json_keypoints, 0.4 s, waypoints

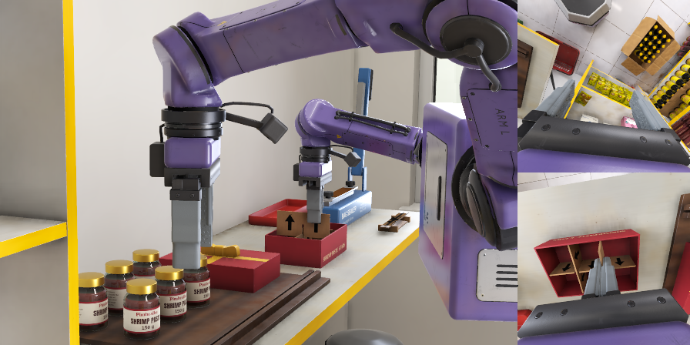R 291 -661 936, -1 0 -100, 26 96 0, 2. L 426 252 1076, 0 0 -100, 0 100 0, 94. Base. Camera 294 1179 1290, 6 -99 -14, -100 -7 1
{"right": {"points": [291.9, -661.2, 1055.6, 288.4, -671.6, 935.6, 294.1, -650.4, 935.6]}, "left": {"points": [426.0, 252.3, 1195.8, 426.0, 309.3, 1075.8, 426.1, 195.3, 1075.8]}, "base": [0.0, 0.0, 0.000]}

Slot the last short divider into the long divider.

{"right": {"points": [291.9, -660.2, 1017.3, 288.1, -669.4, 897.3, 294.4, -650.4, 897.4]}}
